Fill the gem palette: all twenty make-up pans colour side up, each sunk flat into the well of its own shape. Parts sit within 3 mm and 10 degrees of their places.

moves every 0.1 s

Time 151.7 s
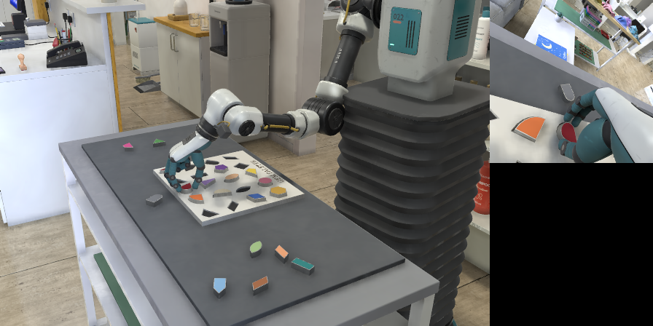C524 R468644541500600500402500481027t515526624i524569625m506569625r490543556l478542551e559614586

R501486501t500497500r500499501l500500501
R500484506500496501500r500498503l501498503
R499485514501492500500t500494500i500505500m500505500r500497505l501497504
R497488527500485500500t500494500i500506500r500498506l500499503
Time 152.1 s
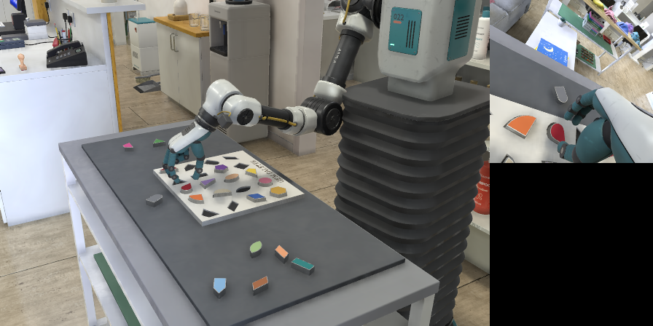C524 R467639544500600500403500474035t515522624i524572625m506573626r490541560l479540554e558614587

R495491539500479500500m501504500r500500504l500499502
R493493551500472500500r500500502l500500502
R493493558500468500500r500500502
R494493560500467500500r500500502l500500502
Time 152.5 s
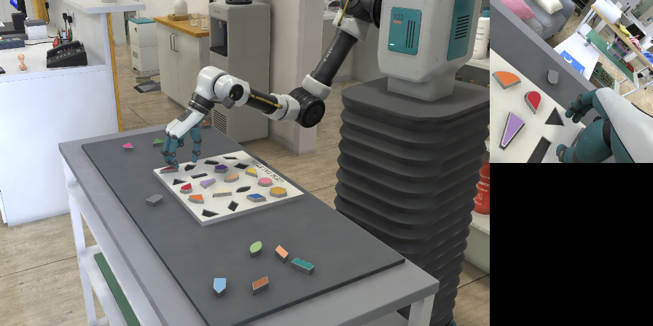C524 R464637565499600500420500440042t515519624i524576625m507575626r490540564l478539557e549617613

R496493559500469500500r500500502
R497493558500470500500r500500502l501500502
R499494558499471499500
R500495560499472499500
